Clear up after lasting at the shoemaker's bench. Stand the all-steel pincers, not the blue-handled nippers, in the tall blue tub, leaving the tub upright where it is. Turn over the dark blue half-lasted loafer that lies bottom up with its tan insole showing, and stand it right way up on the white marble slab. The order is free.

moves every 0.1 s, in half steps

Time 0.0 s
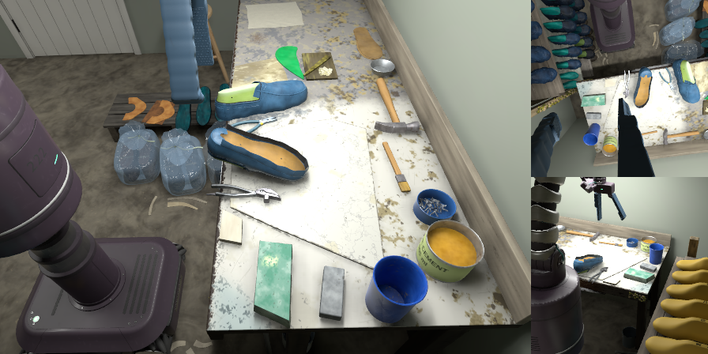C550 R472574370501600500498500600116e421466367

R497498500
R498514501500500497500
R498538504499502496500
R496562508499502493500
R495584512499502490500
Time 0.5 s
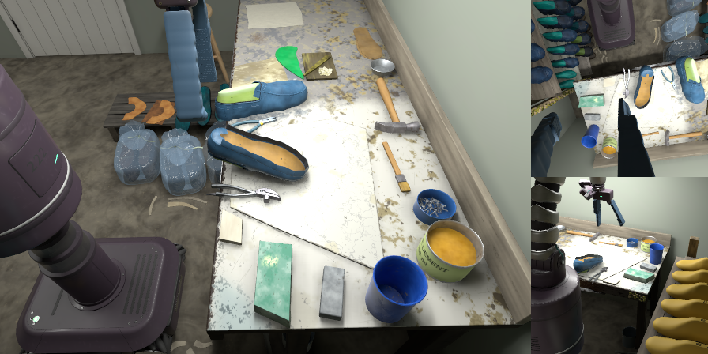C550 R473585372504600499499501600116e422469368

R494594515498504488500
R493594516497504487500
R494594515498504486500
R494594515498504486500
R497592515500504484500
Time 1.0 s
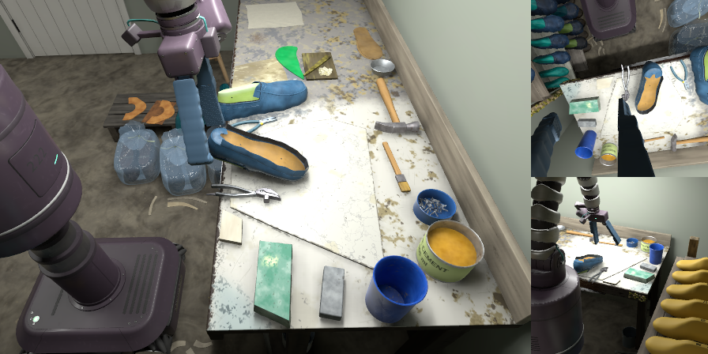C550 R472612376514599496503503600116e428483375

R494596515500504484500
R496592514500502484500
R496592517500502484468
R497592518500504482500
R494594521500504479460
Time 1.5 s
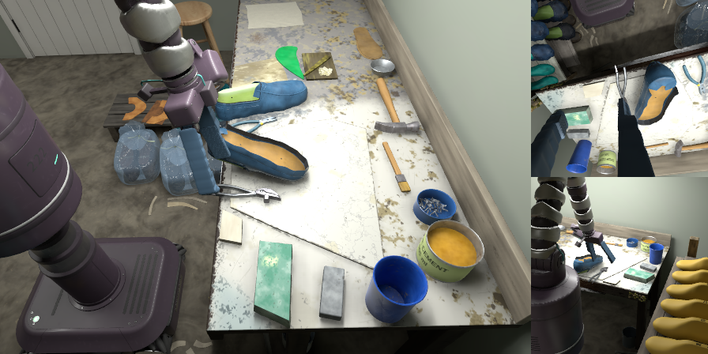C550 R472639381527596495506503600097e436504386

R495590522502504477460
R495588522502506475475e509612563
R491582521502506477500
R492568515500504482500
R495548510501502486500
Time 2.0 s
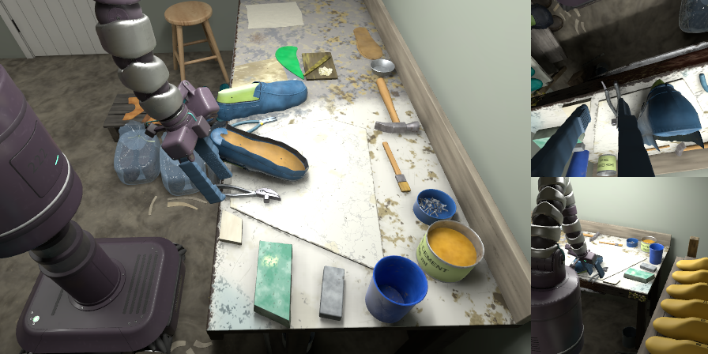C550 R471662387543590495511501599062e439532402

R498526507
R497510503
R500500500500500497500
hold
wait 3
R497496500
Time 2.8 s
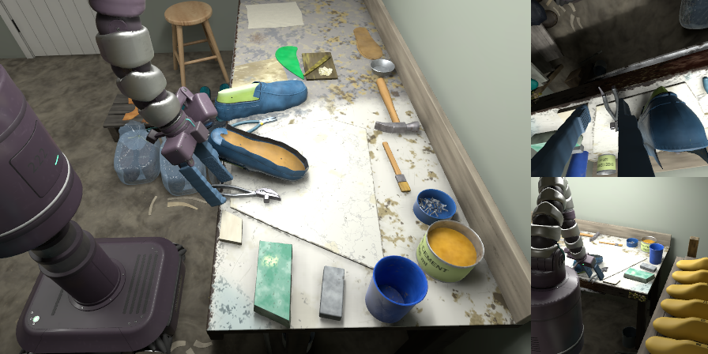C550 R471665387545589495511500599062e438538404

R496494498
hold
hold
hold
R500500500
R504502502
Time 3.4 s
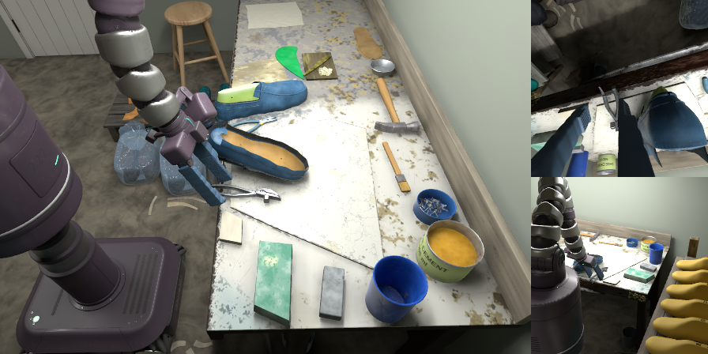C550 R470665387545589495511500599062e438537405

R507502502500498500500
R507502502
R505502503
R499496498
R499496498
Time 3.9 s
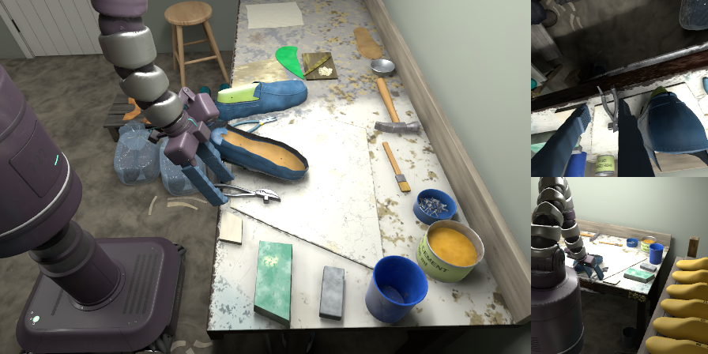C550 R471665388545589495510500599062e439538405

hold
hold
hold
hold
R498494494500500500488
R497494490500500500460
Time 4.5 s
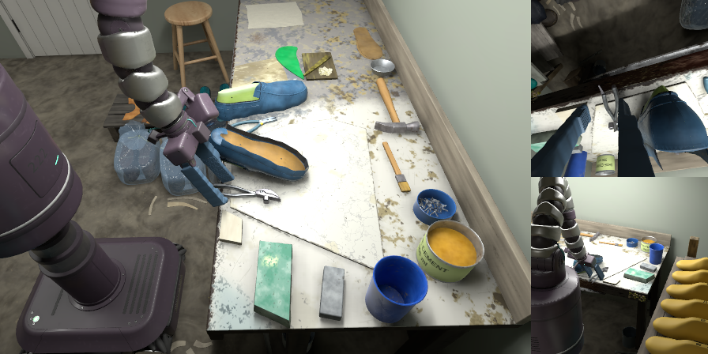C550 R471665387545589495510500599059e439538404

R498494491500500500460
R499496496500500500460
R499498498500500500466
R497498500
hold
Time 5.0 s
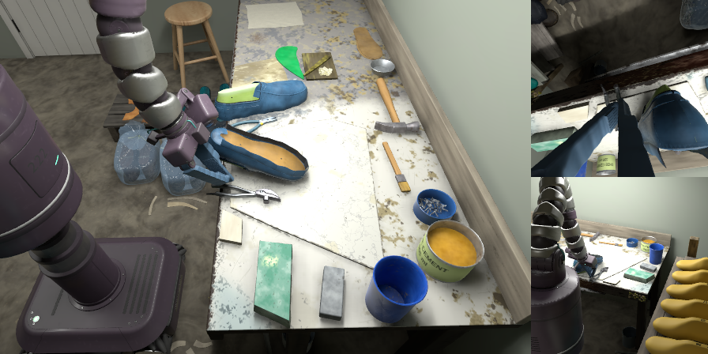C550 R471665386545589495510500599000e439537403

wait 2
R500496500
R503492503
R502492506500498500540
R501494504500498500540
R500496500500500500540
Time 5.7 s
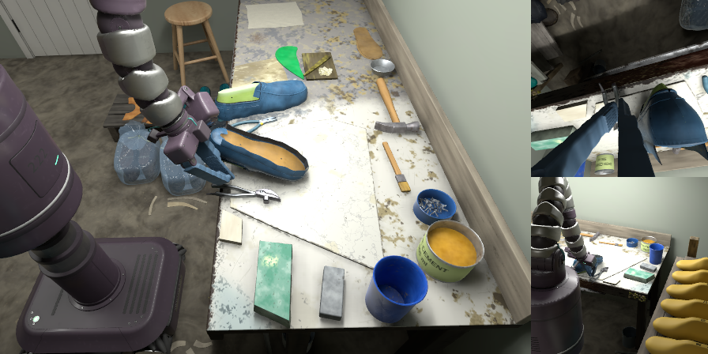C550 R472664387545589496509500600009e439536404

R499498498500500500540
R499498498500500500534
hold
R500496500
hold
R500498500
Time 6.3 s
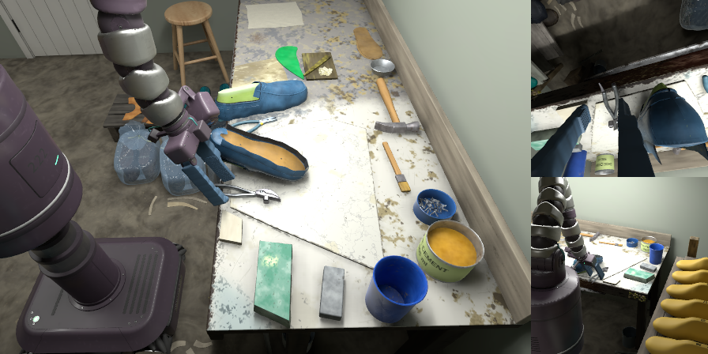C550 R472664387545589495510500600062e439536404

R500502503
R501506504
R504506505
R505506503
R504506502
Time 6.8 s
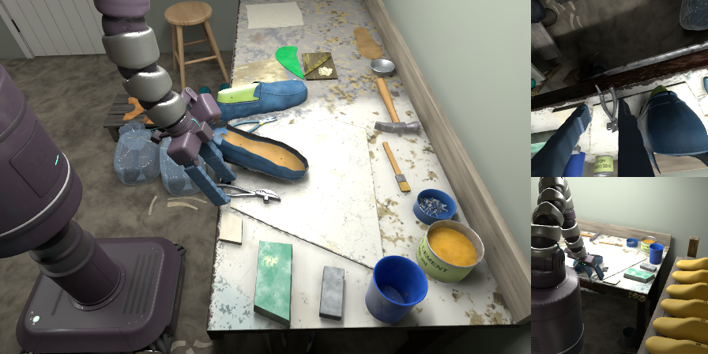C550 R473666388545589495510500600062e439539405

R501506502
R500506500
R502506499
R503508497
R502508499
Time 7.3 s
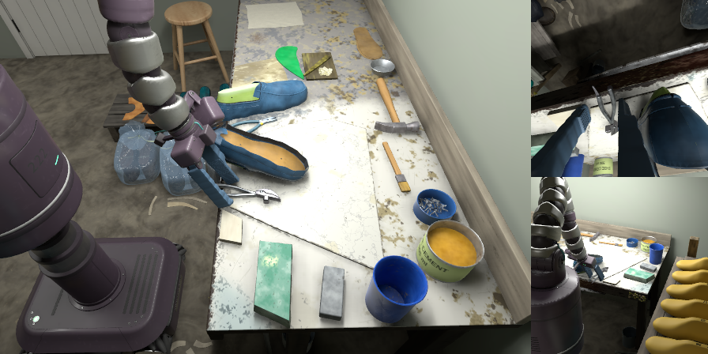C550 R474669388545589495510500600062e440541405

R502506499
R499498498
hold
hold
R497498500
hold
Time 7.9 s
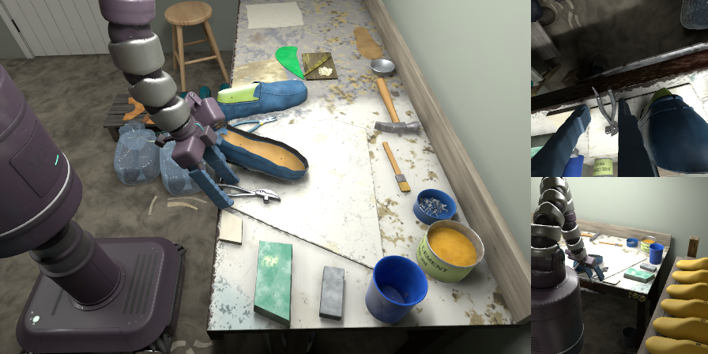C550 R474669388545589495510500600062e440541405

hold
R496496493500500500488
R497494487500500500460
R498494491500500500460
R499496496500500500460
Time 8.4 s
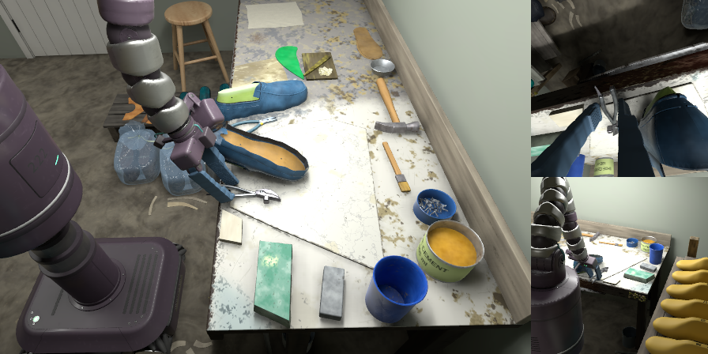C550 R474669387545589495510500600037e441541404

R499496498500500500490
R499496498500500500490
R499496498500500500490
hold
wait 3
R499482498
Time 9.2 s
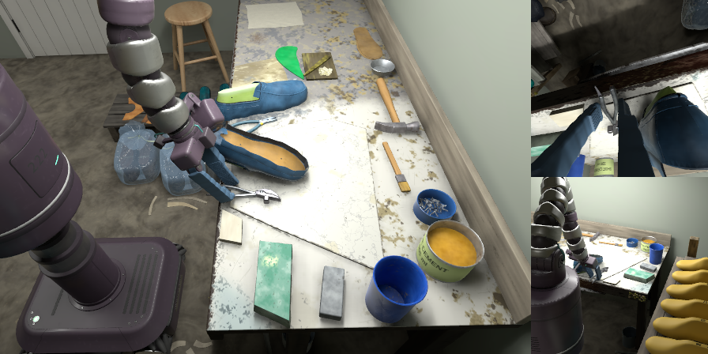C550 R474668387545589496509500600037e441541403

R502464496
R508448491
R514436486
R522430479
R532428473
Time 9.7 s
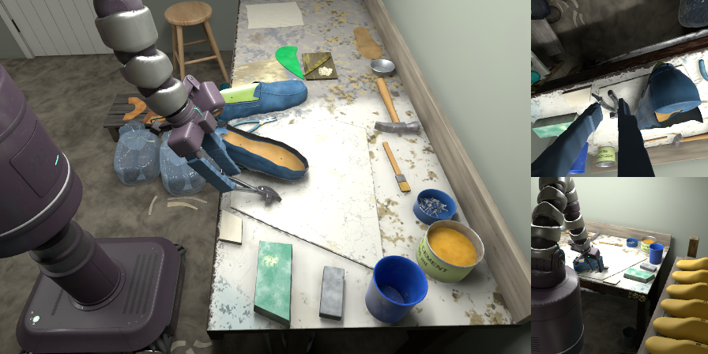C550 R477653383544590496509500600036e439527399

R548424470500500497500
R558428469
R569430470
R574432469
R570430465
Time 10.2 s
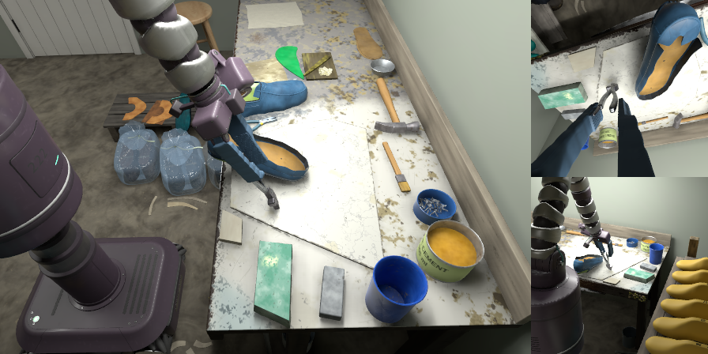C550 R495635375544590496509500600036e441510384

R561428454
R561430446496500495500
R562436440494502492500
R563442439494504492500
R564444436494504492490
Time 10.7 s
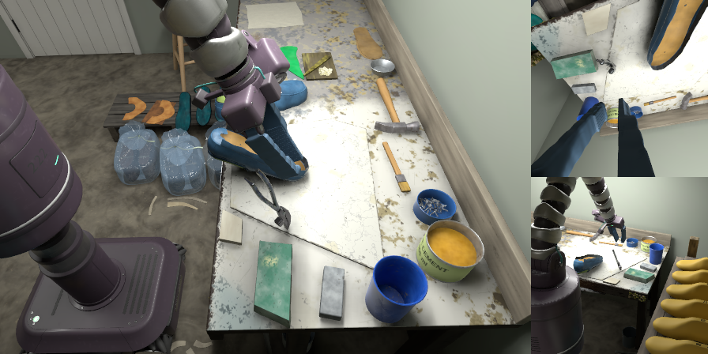C550 R512618359547588492511503599027e442500369

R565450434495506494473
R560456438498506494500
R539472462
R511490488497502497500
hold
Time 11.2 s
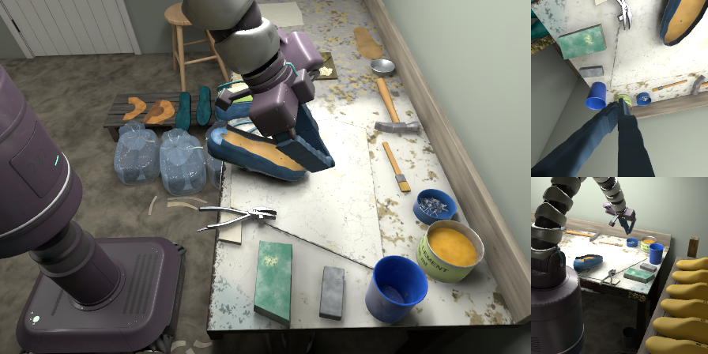C550 R523611348548587489514504599000e445499360

hold
hold
R480514507501498502500
R460532515500494503500
R444546521501490504500
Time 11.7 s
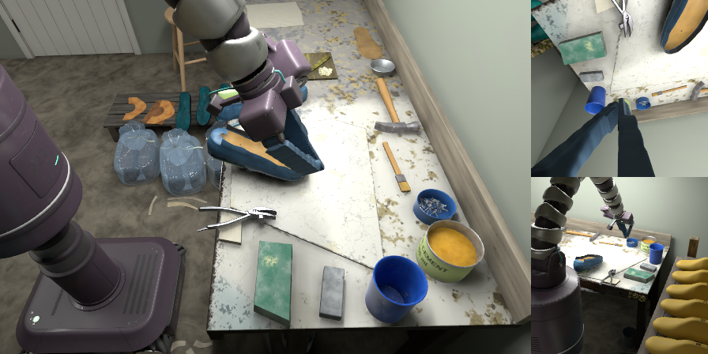C550 R517616350548587490511505599000e444500362

R431558524501490507500
R430562525501490507500
R427564528501488507500
R431560527502488506500
R425564526504488507500
